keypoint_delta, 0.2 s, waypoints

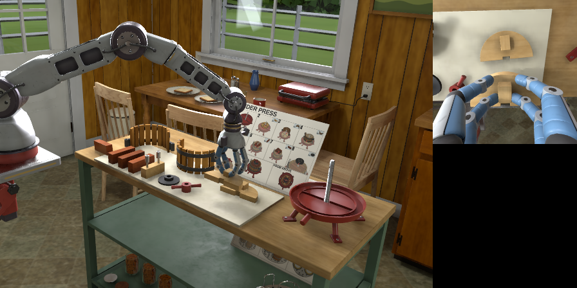R 76 628 1388, 1 100 1, 77 0 -64, 36, tips 18 -26 147, 18 26 146, -18 17 146, -18 -17 146. Base. Camera 759, 2 36 93, 100 -4 0

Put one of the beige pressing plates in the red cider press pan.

R502436522495500503502501497t500500500i500500500m500484493r500516493 B500500500
